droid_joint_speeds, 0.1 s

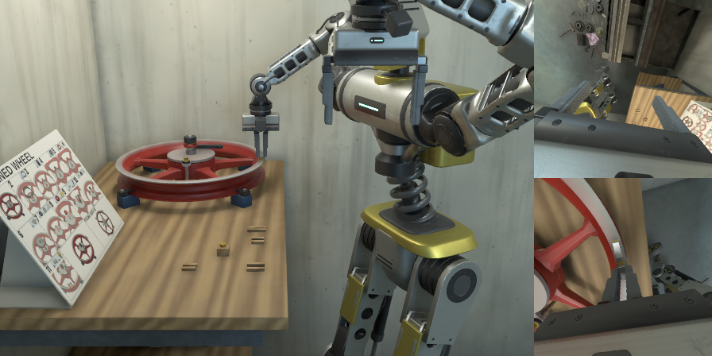R joints 50 133 -85 117 -76 56 96, 131 -550 115, 0 0 -100, -91 41 0, 11. L joints 161 60 -126 95 -55 115 -85, 340 350 433, 0 0 -100, 89 -46 0, 110. Torso joints 465. Base. Camera 799 1035 616, -38 -87 -32, -92 40 -1

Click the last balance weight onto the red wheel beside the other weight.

[-0.01, -0.04, -0.01, 0.00, -0.02, -0.03, 0.04, 1.00, 0.00, 0.00, 0.00, 0.00, 0.00, 0.00, 0.00, 0.00, 0.000, 0.000, 0.000, 0.00]
